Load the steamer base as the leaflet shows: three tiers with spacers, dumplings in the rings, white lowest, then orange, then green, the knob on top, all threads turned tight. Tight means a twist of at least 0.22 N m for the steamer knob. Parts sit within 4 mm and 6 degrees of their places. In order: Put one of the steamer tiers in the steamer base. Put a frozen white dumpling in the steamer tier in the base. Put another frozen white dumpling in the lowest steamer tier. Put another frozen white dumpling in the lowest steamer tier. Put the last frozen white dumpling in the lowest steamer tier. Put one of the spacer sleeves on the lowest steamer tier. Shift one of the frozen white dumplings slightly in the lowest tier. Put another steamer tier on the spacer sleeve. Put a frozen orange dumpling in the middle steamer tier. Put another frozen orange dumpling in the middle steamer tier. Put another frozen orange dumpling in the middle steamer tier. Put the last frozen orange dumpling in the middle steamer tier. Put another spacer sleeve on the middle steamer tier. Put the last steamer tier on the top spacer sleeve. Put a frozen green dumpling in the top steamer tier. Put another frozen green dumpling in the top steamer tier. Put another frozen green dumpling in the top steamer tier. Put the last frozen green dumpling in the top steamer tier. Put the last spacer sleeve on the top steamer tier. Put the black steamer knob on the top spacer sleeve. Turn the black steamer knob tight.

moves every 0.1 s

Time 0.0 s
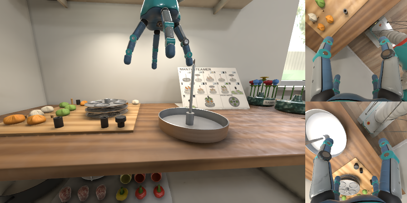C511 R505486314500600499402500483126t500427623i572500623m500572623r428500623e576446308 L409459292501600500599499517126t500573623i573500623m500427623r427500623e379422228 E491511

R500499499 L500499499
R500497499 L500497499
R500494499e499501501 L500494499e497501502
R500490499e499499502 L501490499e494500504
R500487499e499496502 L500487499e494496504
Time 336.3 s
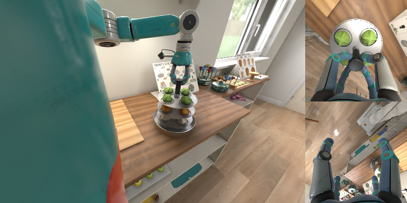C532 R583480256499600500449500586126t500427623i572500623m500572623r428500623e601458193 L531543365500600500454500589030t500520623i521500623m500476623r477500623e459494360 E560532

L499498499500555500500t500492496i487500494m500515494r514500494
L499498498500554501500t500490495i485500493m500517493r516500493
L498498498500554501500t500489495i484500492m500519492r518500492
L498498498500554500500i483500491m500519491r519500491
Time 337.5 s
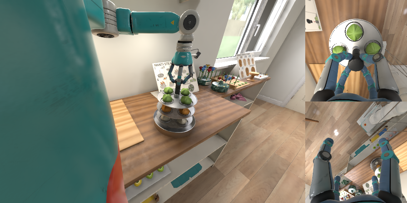C532 R583480256499600500449500586126t500427623i572500623m500572623r428500623e601458193 L532543365501600500593499463030t500521623i521500623m500477623r478500623e458487362 E560532

L496498499500554501500
L496498500500553501500
L496498500500554501500
L496498500500555501500
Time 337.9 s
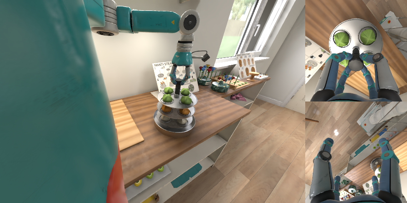C532 R583480256499600500449500586126t500427623i572500623m500572623r428500623e601458193 L532543365500600500538500407030t500520623i521500623m500477623r478500623e459486362 E560532

L496499501500554501500
L496498501500553500500
L496498501500554500500
L497498501500554501500
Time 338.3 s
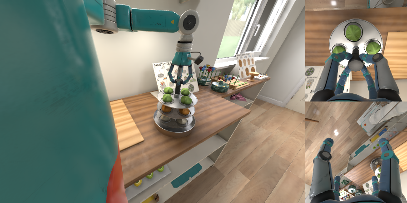C532 R583480256499600500449500586126t500427623i572500623m500572623r428500623e601458193 L532543365500600499460500409030t500520623i521500623m500477623r478500623e459484363 E560532

L497498501501554501500t500488494i482500491m501519491r518500492
L497498501501554500500m501519491
L497498501500554500500m501519491
L498498501500542501500m501519491
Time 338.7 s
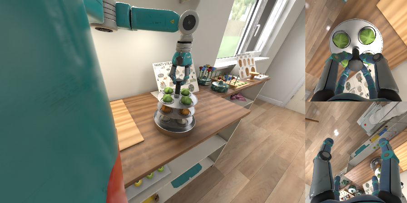C532 R583480256499600500449500586126t500427623i572500623m500572623r428500623e601458193 L531543365500600500407500464030t500520622i521500622m500477623r478500623e459483363 E560532

L498498501500520501500m502519491
Lm502519491
Lm502519491
Lm502519491
Lt500494497i491500496m501510496r509500496
Lt500501500i499500500m500501500r501500500
L498498501501498500500t500502500i501500500m500499500r499500500
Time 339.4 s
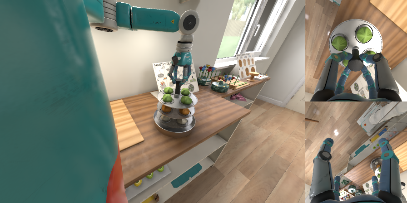C532 R583480256499600500449500586126t500427623i572500623m500572623r428500623e601458193 L531543365500600500403500474031t500521622i522500623m500476623r477500623e459483363 E560532

L499498501501495500500t500503500i502500500m500498500r497500500
L499499500500483500500t500503500i503500500m500497500r496500500
L499499500500464499500t500503500m500497500r497500500
L499499500501451499500i502500500e499508499
